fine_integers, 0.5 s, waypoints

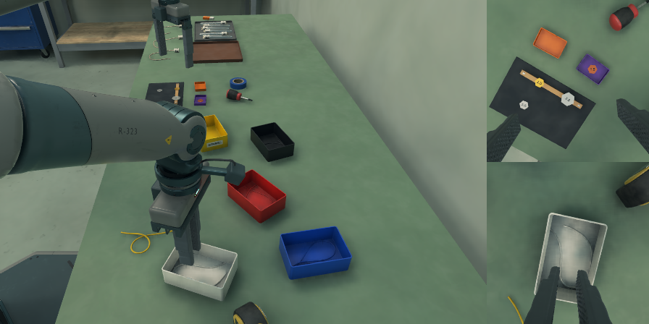R 285 -587 65, 0 0 -100, -87 -49 0, 22. L 691 -15 151, 0 0 -100, 0 -100 0, 128. Camera 67 -934 587, 56 55 -62, 70 -71 1
28530,-58737,6483,27114,-15867,-60,2238,69125,-1535,15137,-31394,-13,37,12800

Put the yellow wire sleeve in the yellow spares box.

24063,-49184,8382,28901,-13423,-1442,2238,69129,-1532,15108,-31405,-16,17,12800
